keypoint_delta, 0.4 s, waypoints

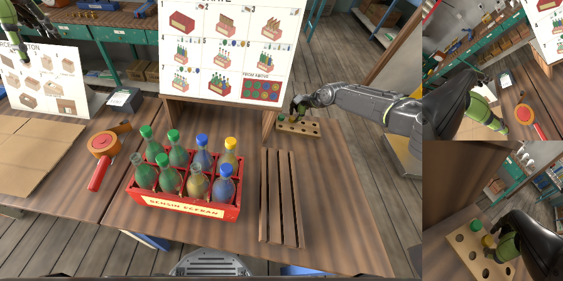R 359 547 566, 1 100 0, -13 1 99, 19, tips 15 23 125, 15 70 126, 6 44 74, -10 40 66, -21 39 60. L -386 184 423, 0 100 0, 1 0 -100, 96, tips 15 12 123, 21 -106 124, 4 -106 125, -13 -107 122, -28 -104 102. Base. Head 0 52. Camera 601, 0 79 62, 100 0 0

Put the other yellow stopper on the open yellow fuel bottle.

R501516500496500522501499484t500507500i500492500m500500500r500500500l500500500 L501500500498500501500500501 B500500500 E496496
